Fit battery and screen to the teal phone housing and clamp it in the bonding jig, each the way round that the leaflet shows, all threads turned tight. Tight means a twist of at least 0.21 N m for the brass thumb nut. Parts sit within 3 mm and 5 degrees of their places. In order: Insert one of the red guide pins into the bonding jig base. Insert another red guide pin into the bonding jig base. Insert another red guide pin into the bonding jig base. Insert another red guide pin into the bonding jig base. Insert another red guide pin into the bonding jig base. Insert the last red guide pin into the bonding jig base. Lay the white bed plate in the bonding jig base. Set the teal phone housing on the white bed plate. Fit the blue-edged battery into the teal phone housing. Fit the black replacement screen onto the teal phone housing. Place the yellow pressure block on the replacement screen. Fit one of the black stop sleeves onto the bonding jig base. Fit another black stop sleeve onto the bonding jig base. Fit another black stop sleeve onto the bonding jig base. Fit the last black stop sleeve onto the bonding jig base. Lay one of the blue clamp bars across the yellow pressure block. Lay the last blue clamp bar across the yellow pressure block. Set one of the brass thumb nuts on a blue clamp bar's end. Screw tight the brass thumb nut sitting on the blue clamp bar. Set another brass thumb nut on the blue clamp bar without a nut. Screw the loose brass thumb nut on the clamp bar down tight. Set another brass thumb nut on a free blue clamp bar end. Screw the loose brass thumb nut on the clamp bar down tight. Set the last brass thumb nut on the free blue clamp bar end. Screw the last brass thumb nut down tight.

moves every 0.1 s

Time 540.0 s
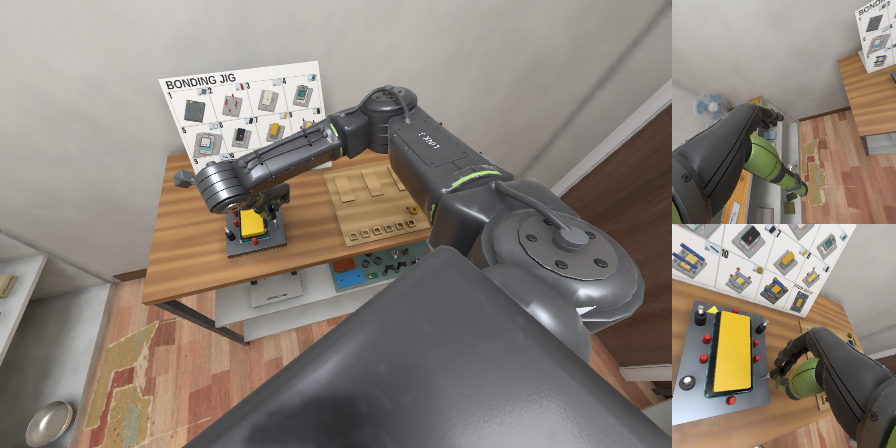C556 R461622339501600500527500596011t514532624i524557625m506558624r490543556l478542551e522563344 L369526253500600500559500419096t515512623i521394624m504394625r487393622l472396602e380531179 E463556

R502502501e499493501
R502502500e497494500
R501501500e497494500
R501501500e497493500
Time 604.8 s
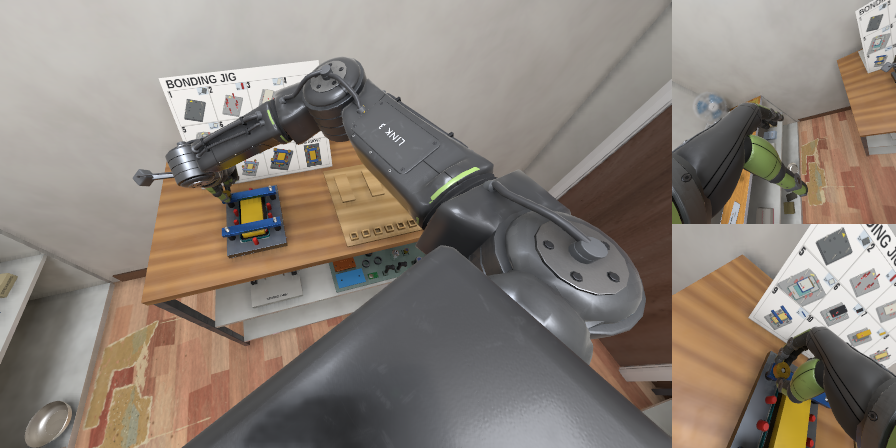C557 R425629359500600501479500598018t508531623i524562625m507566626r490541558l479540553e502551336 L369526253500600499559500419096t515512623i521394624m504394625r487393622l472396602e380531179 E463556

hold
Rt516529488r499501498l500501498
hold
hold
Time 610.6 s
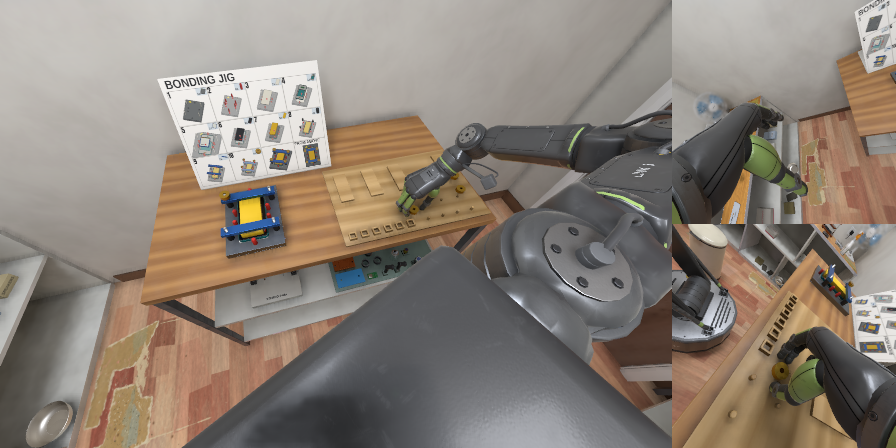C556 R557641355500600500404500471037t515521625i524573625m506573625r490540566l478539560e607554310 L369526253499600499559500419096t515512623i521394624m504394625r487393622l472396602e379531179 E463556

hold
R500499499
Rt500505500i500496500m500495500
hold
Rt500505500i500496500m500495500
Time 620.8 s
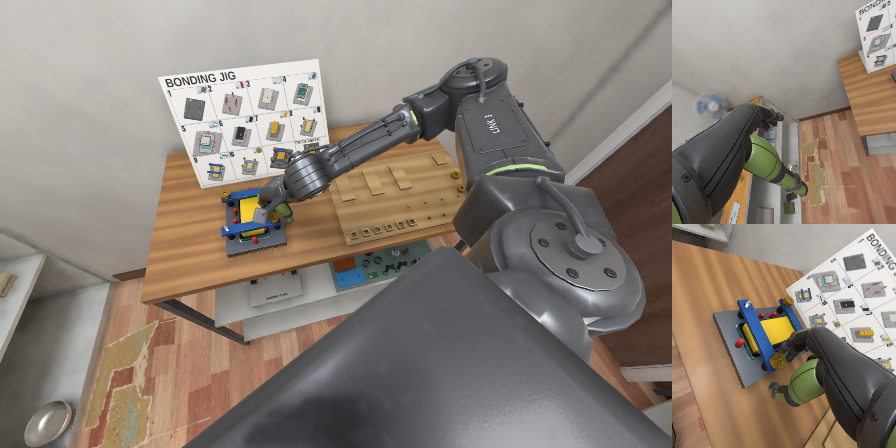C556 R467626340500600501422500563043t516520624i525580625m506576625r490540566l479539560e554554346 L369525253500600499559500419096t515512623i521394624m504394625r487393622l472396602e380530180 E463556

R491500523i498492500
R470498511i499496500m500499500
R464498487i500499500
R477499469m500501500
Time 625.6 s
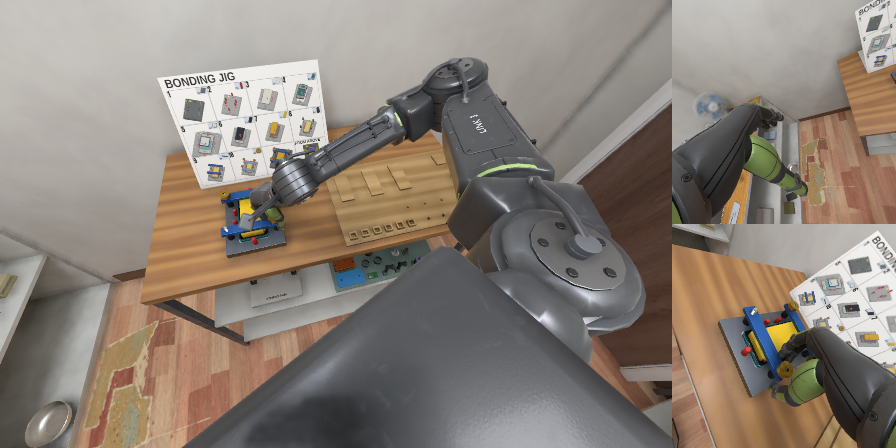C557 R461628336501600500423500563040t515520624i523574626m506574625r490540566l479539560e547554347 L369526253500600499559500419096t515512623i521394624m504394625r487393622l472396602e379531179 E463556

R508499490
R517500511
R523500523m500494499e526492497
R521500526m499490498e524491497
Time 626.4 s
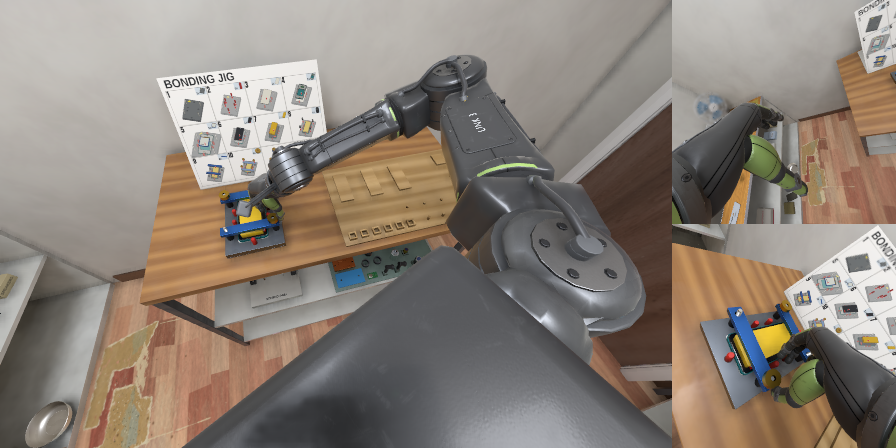C557 R457628342502600500423501563046t507513624i524573625m506574625r490540566l479539560e546553347 L369526253499600499559500419096t515512623i521394624m504394625r487393622l472396602e379531179 E463556

R494498464i500501500e485502501
R517498470t508509500
R528499492t502503500
R526499513t500501500
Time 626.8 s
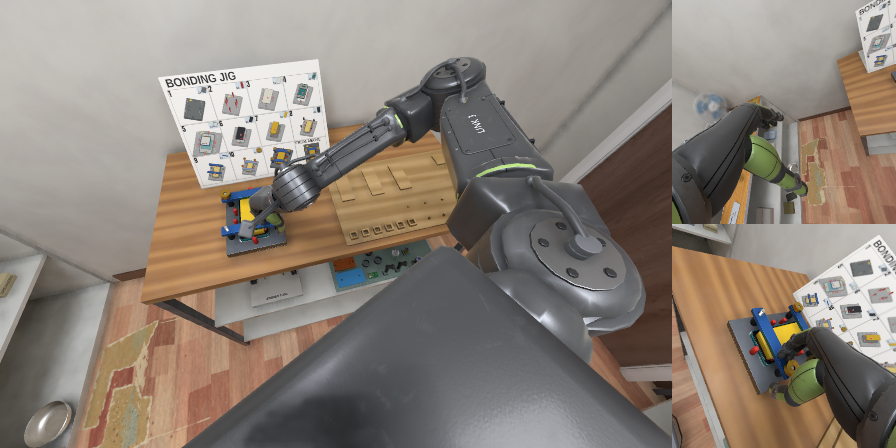C556 R461627333500600500422500563041t516520624i524574625m507577626r490540566l479539560e547554347 L369526253500600500559500419096t515512623i521394624m504394625r487393622l472396602e380531180 E463556

R524500526t499500500
R520501527m498491498
R500501524m499494498e500496500
R475499517i499494500m500499500e474496504
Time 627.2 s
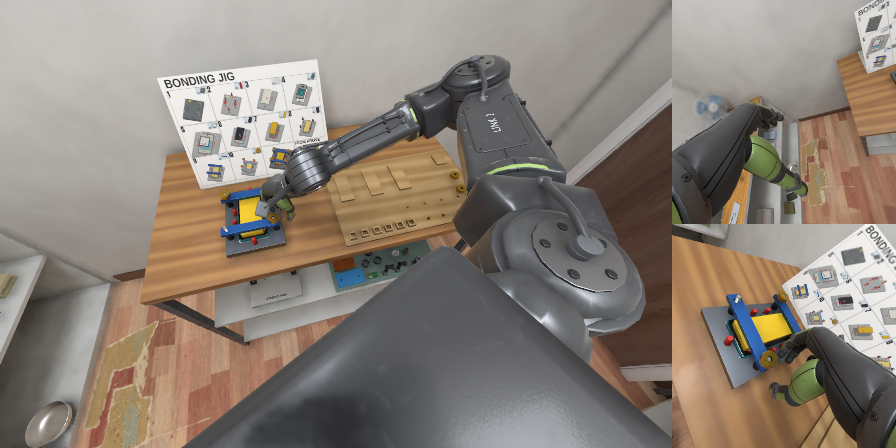C557 R464628344500600500423500563039t515520624i524575625m506573625r490540566l479539560e554553346 L369525253499600500559500419096t515512623i521394624m504394625r487393622l472396602e379531179 E463556

R464498495i500499500e460500504
R470499473e463505502
R494499464e483505500
R517499470t510509500
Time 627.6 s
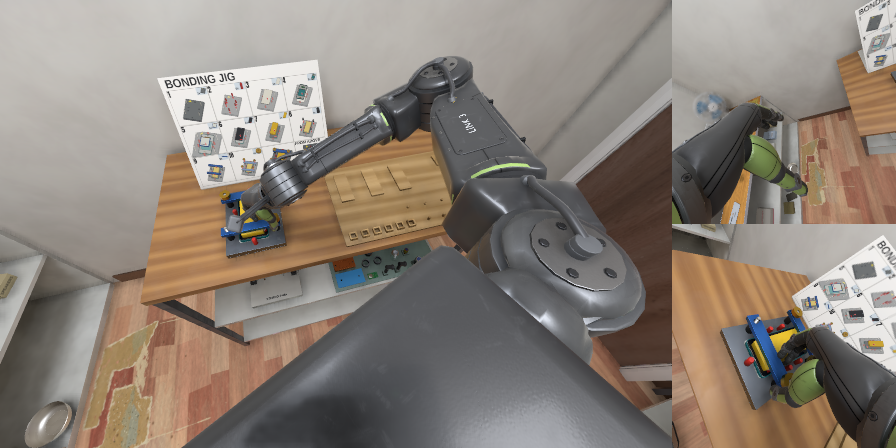C557 R457628334501600500422501563041t514518624i524574625m506574626r490540566l479539560e542554347 L369526253500600499559500419096t515512623i521394624m504394625r487393622l472396602e380531179 E463556

R528499491t503503500
R526499512t501501500
R524500525t499500500m499497499
R520501527m498490498
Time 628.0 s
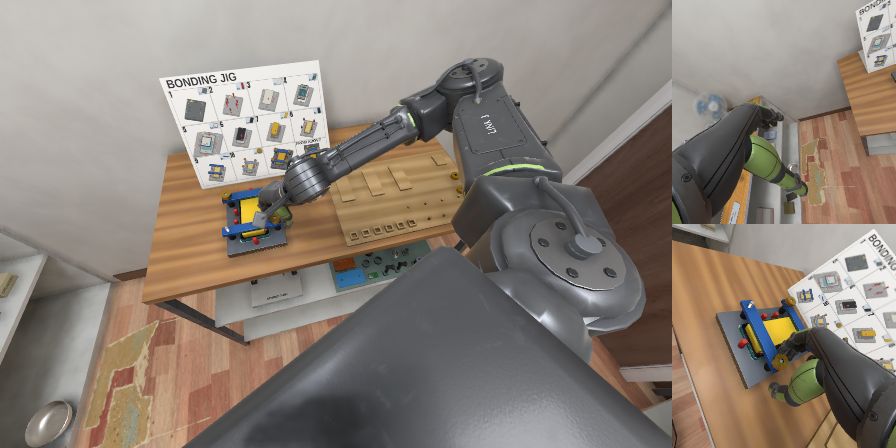C556 R466628339500600501422500563044t516520624i525581626m507576626r490540566l479539560e553554346 L369526253500600500559500419096t515512623i521394624m504394625r487393622l472396602e380531179 E463556

R500501525m499493498
R475499517i499493499m500499500e473496504
R464499495i500499500e460497505
R470499473
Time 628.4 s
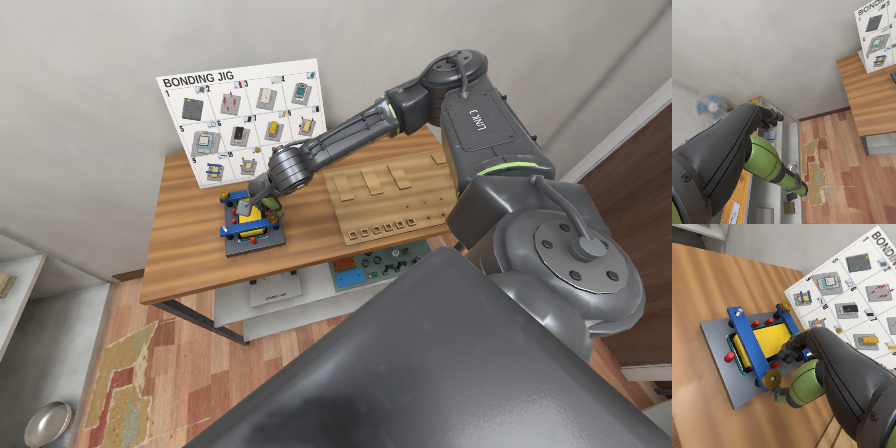C557 R457627342502600500423501563045t507513624i524574625m506574625r490540566l479539560e546551347 L369525253500600499559500419096t515512623i521394624m504394625r487393622l472396602e379530179 E463556

R494498464m500501500
R516497470t509509500
R528499492t502503500
R526499513
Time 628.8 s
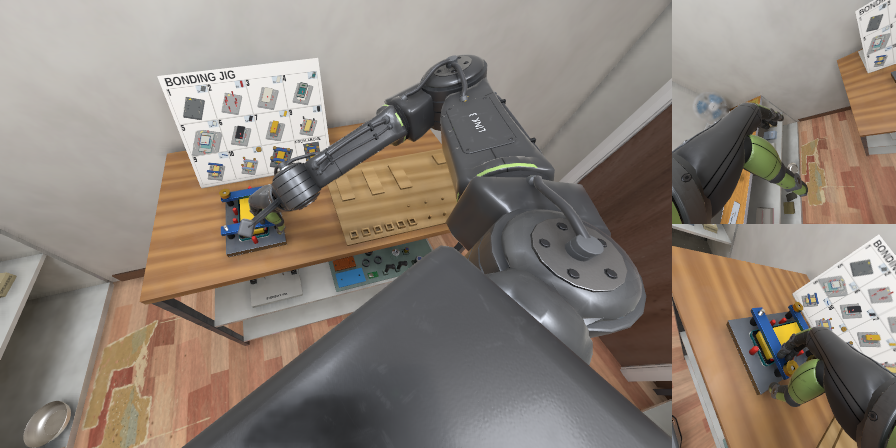C556 R461627333500600500422500563041t516520624i524574625m507578626r490540566l479539560e547554347 L369525253500600500559500419096t515512623i521394624m504394625r487393622l472396602e380530180 E463556

R524501525t499499500e529493497
R520501527m498490498
R500500526m499492498
R476500517i498493499m500498500
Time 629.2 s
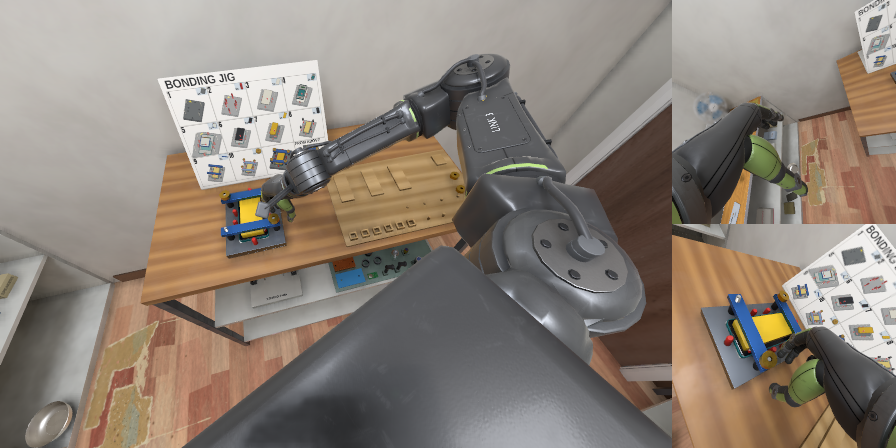C556 R466628343501600500423500563040t515519624i524575626m506573625r490540566l479539560e554553346 L369526253499600499559500419096t515512623i521394624m504394625r487393622l472396602e379531179 E463556

R464498495i499499500m500501501
R470499475m500502501e462503502
R495498478t506503500i500501500
R516497492t511510501
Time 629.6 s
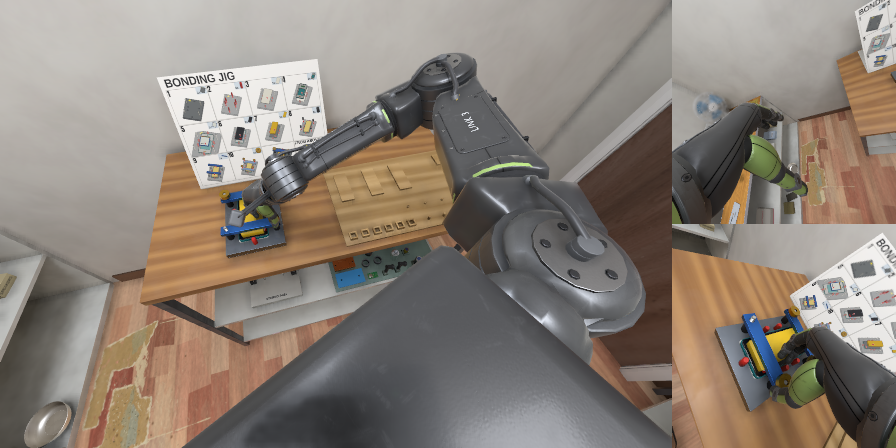C556 R457628338501600500422501563042t514518624i523574625m506574625r490540566l479539560e543553347 L369526253500600499559500419096t515512623i521394624m504394625r487393622l472396602e380531180 E463556

R520499501t503504500
Rt500501500
hold
R501499500t499499500
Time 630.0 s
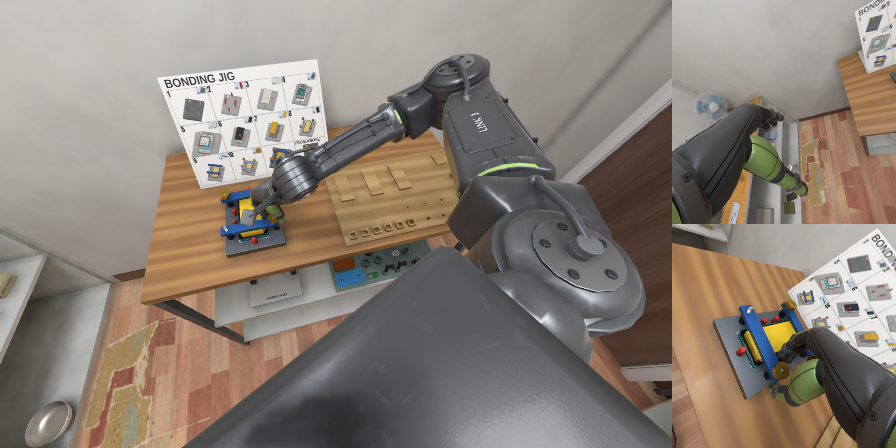C556 R460628339501600500423500563039t516520624i523574625m506574626r490540566l479539560e547553347 L369525253499600500559500419096t515512623i521394624m504394625r487393622l472396602e379531180 E463556

Rt499506500i500495500m500494500
Rt500512500i500489500m500488500
Ri500489500m500488500
Rt500511500i500489500m500489500
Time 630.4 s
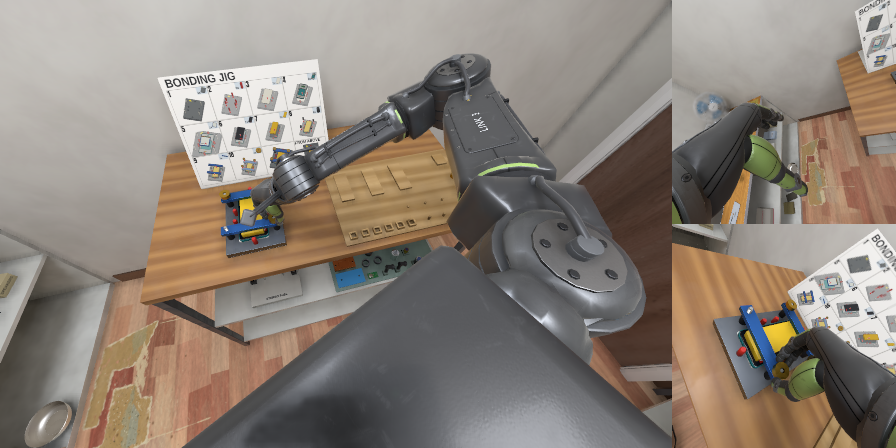C556 R461628339501600500423500563022t515528625i524565626m506566626r490540566l479539560e548553347 L369526253500600499559500419096t515512623i521394624m504394625r487393622l472396602e379531180 E463556

Rt500506498i500499499m500497498r500500499l500501499
Rt502518493i499494497m500492495r500500497l500500498
Rt503528488i498490495m499487492l501500497
Rt502520492i499492497m500490495r500500497l501500497
R501499500500502500500t502520493i499490497m500488495r500500497
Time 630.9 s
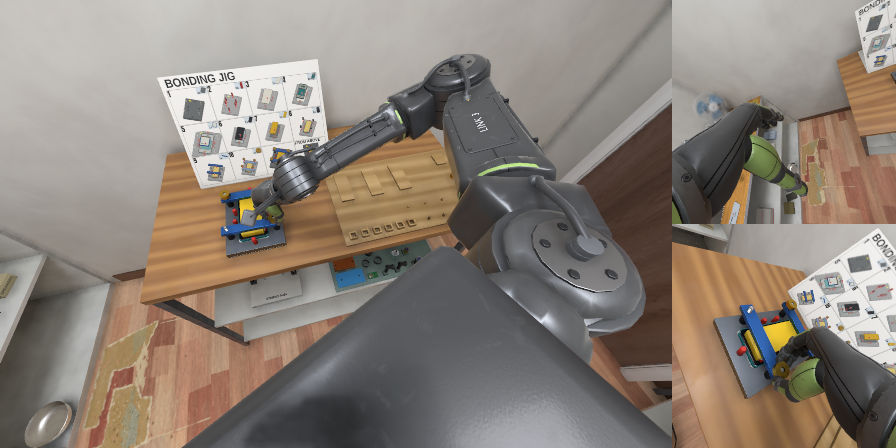C556 R461628339501600500423500563019t515531624i524564625m506565625r490540563l479539557e548553347 L369526253500600500559500419096t515512623i521394624m504394625r487393622l472396602e379531180 E463556

R500498500500510500500t502523492i498489497m500486495r500500497l501500497
R500498500500519500500t502520494i498490498m499488496r500500497l500500498
R501499500500524500500t503522492i498490497m499487495r500500497l500500498e482505501
R502499500500525500500t505526491i498489497m499485494r500501497l500501498
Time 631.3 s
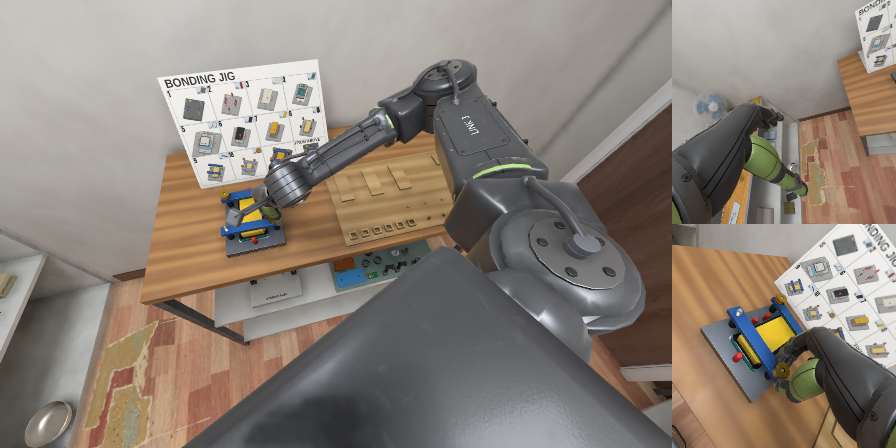C556 R461628339501600500439501579020t513530624i524563625m506565625r490540560l479539554e543555347 L369526253500600500559500419096t515512623i521394624m504394625r487393622l472396602e379531180 E463556

R502499500500525500500t507529489i498488496m499484493
R502499500500525500500t508530488i498487496m499483493l500501498
R502499500500525500500m499483492r499501499l500501499e477505498
R502499500500524500500i497487495r499501499
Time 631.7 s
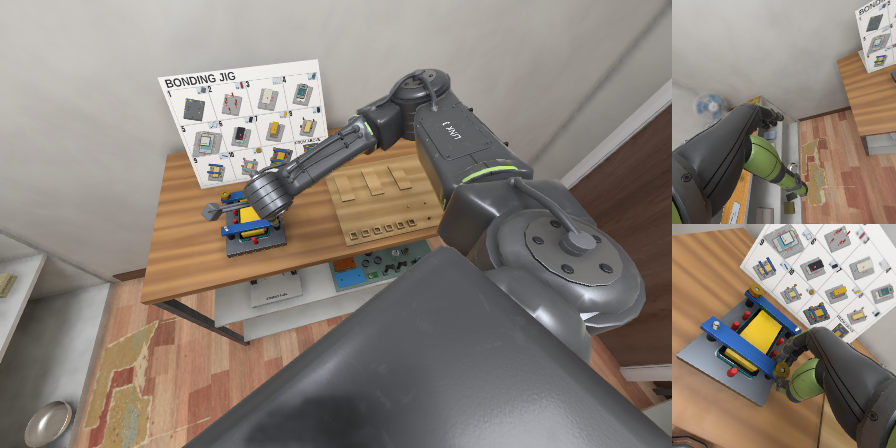C556 R461628339500600500468500595019t512530624i524563625m506565625r491541558l479540552e534558346 L369526253500600499559500419096t515512623i521394624m504394625r487393622l472396602e379531180 E463556

R502499500501518500500
R504499500500512499500m499482492r500501499l500501499
R505499500500509499500
R505499500500509499500
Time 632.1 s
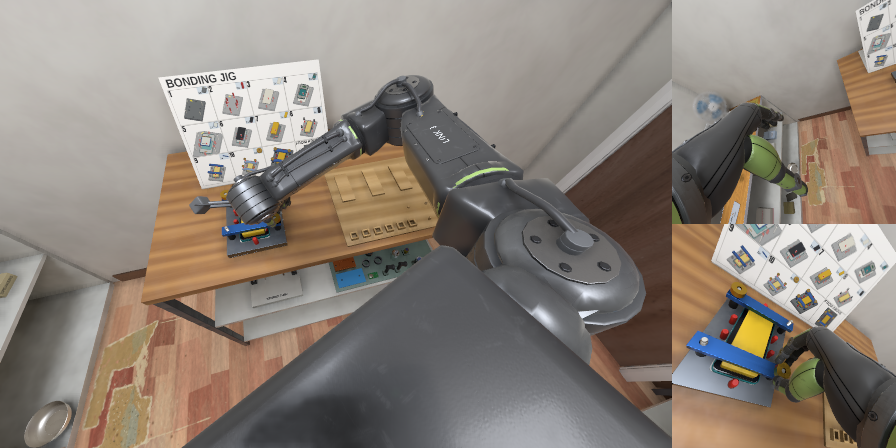C557 R461628339500600500492500600018t514531624i524561624m505566626r490542556l478541551e529560345 L369526253500600499559500419096t515512623i521394624m504394625r487393622l472396602e380531179 E463556

R502499500500498500500
hold
hold
R503499500
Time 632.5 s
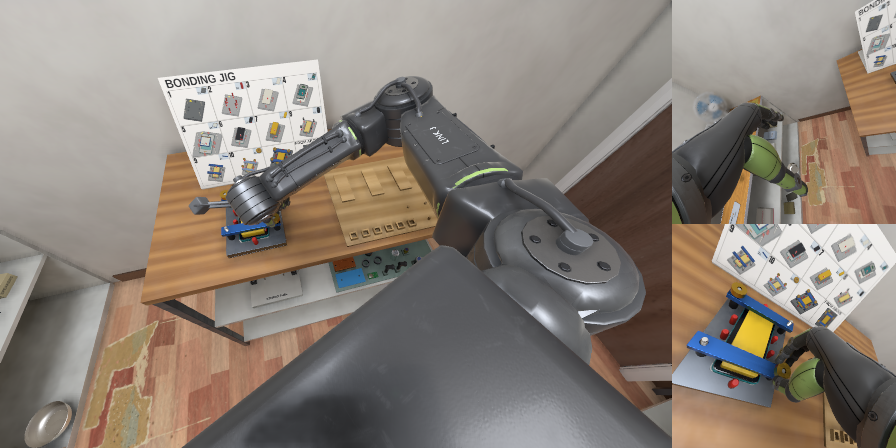C556 R460628339500600500490500600018t515531624i524561624m505566626r490542556l478542551e529560346 L369526253499600500559500419096t515512623i521394624m504394625r487393622l472396602e380531179 E463556

hold
R503499500500501500500
R503499500500506500500
R503499500500510500500
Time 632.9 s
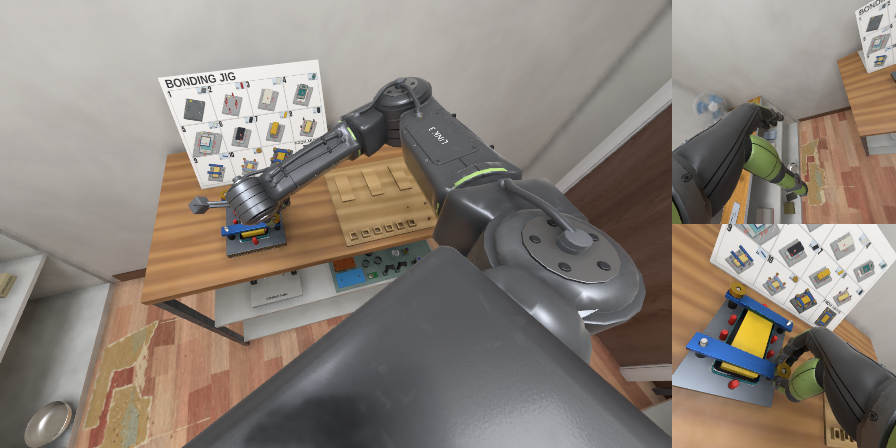C556 R460628339500600500494500600018t514531624i524561624m505566626r490542556l478542551e528561345 L369526253500600500559500419096t515512623i521394624m504394625r487393622l472396602e380531180 E463556

R503499500500511500500
R503499500500509500500t507529488i498489496m501480491r500501499
R503498499500505500500
hold
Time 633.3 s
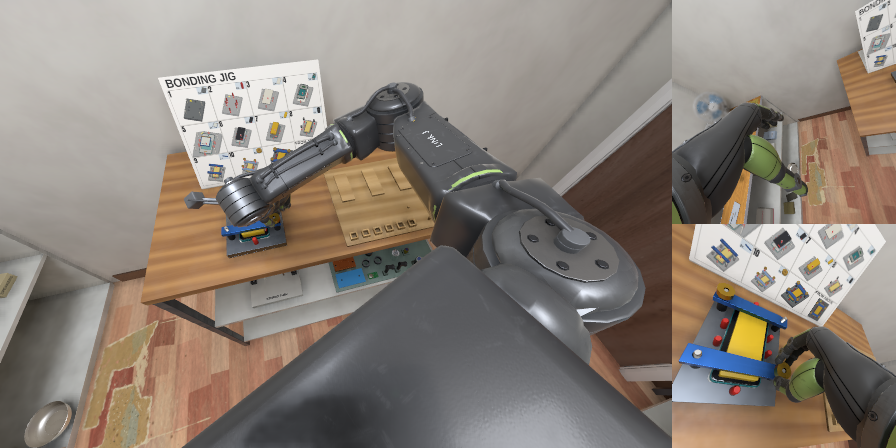C556 R460628339500600501506499600018t513531623i524561624m506567626r490543556l478542551e526562345 L369526253500600499559500419096t515512623i521394624m504394625r487393622l472396602e380531179 E463556

R503499499
hold
R503499499499502500500t509529488
R503499499499507500500
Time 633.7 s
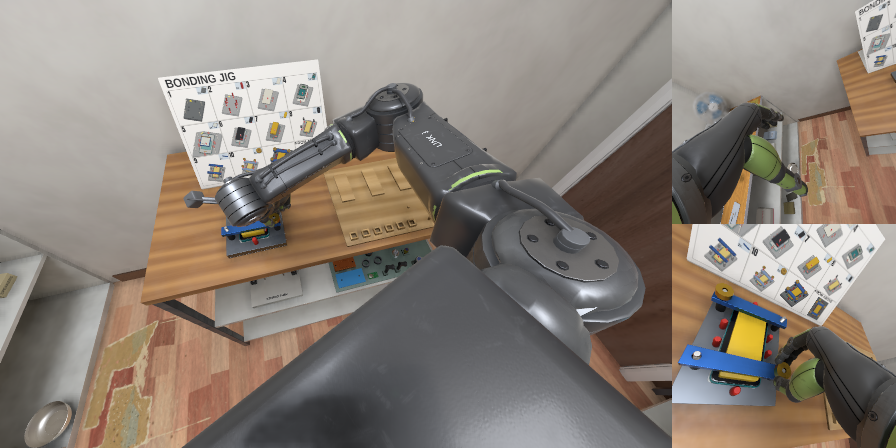C557 R460628339500600500507500600018t513531623i524561624m507567626r490543556l478542551e526563345 L369526253500600500559500419096t515512623i521394624m504394625r487393622l472396602e380531179 E463556

R503499499500511500500e491501498
R503499499500513500500
R502499499499511500500t510529488
R502499499499506499500
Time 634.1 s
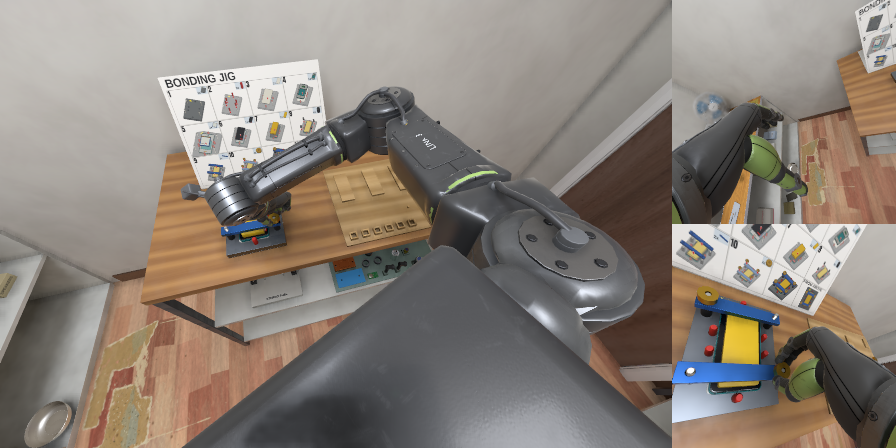C557 R460628339500600500524500597017t518532623i524561624m507567626r490543556l478542551e522563344 L369526253500600500559500419096t515512623i521394624m504394625r487393622l472396602e380531179 E463556

hold
R503499498500501500500
Rt502526489m498479490
hold
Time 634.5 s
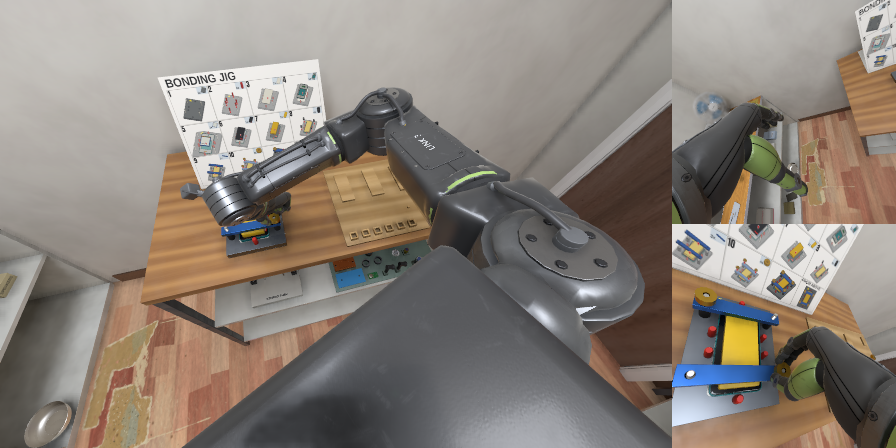C557 R460628339500600501525499597016t519533623i524561624m506567626r490543556l478542551e522564343 L369526253500600499559500419096t515512623i521394624m504394625r487393622l472396602e380531179 E463556

R503499498499503500500e497496500
R503499498499510500500e491491499
R504499498499516499500e484487497
R504499498499519499500e483489496 L502499499
